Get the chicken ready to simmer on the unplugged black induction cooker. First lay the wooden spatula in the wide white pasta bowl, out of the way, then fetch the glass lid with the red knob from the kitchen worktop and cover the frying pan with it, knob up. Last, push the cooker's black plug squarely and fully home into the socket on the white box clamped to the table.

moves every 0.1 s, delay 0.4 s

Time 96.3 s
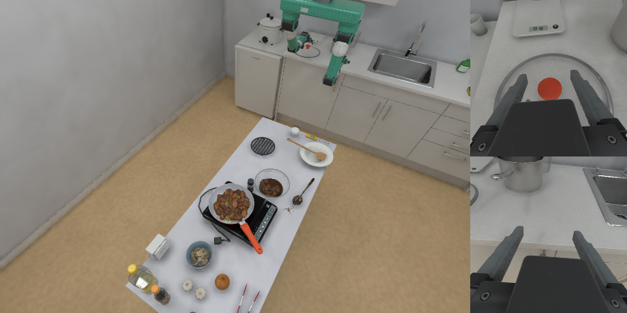C549 R735773757547542577585500448080e675757659 L679781854543557570585499448070e620745760

hold
hold
hold
L500500500500500500460
L500500500500500500460
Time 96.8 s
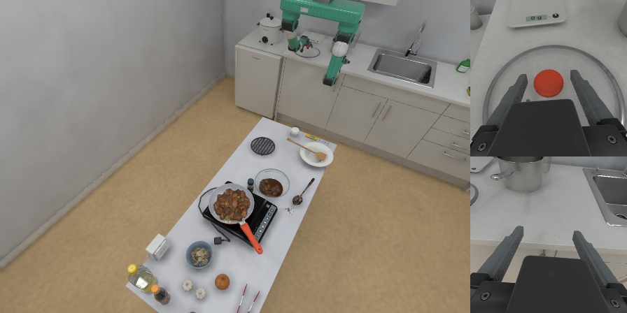C549 R735773757547542577585500448080e675757659 L681788857543557570585500448070e622742763

L500500500500500500460
L500500500500500500460
L500500500500500500460
L500500500500500500490
L500500500500500500490
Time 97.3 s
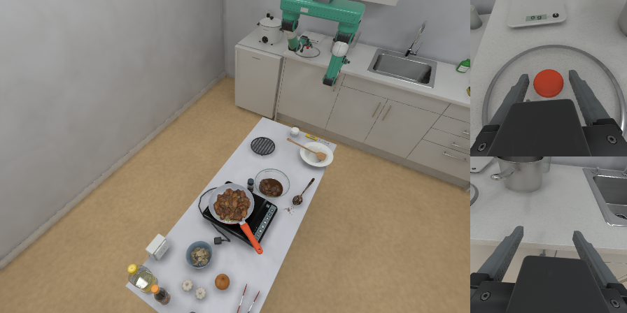C549 R735773757547542577585500448080e675757659 L681788857542557570585500448050e622742763

L500500500500500500490
hold
hold
hold
hold
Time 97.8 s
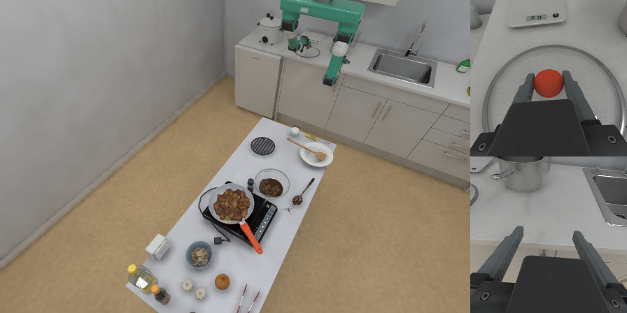C549 R735773757547542577585500448080e675757659 L681788857542557570585500448044e622742763

L500492500
L500483501
L501474501
L501470502
L501471501
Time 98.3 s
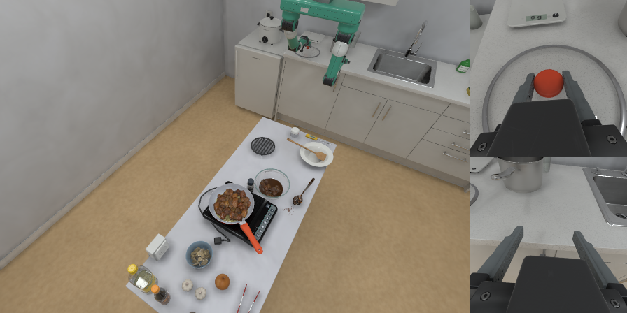C549 R735773757547542577585500448080e675757659 L681788857542558570585500448044e622742763

L500476501501500499500
L500484501
hold
hold
hold
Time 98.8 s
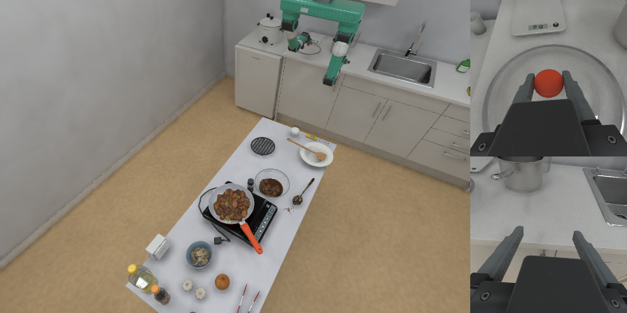C549 R735773757547542577585500448080e675757659 L681778857542558570585500448044e622742762

hold
hold
L501499501
hold
hold
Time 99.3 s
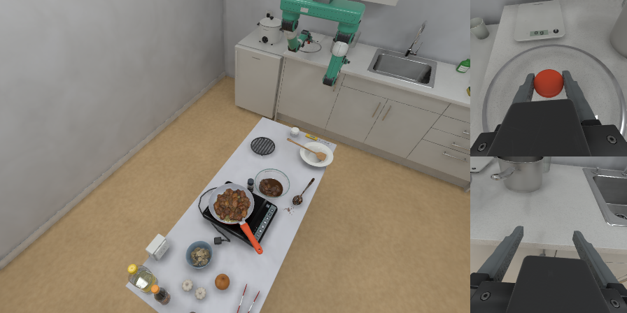C549 R735773757547542577585500448080e675757659 L681776857543557570585500448044e622743762

hold
hold
B498500502
B494500508
B486499518
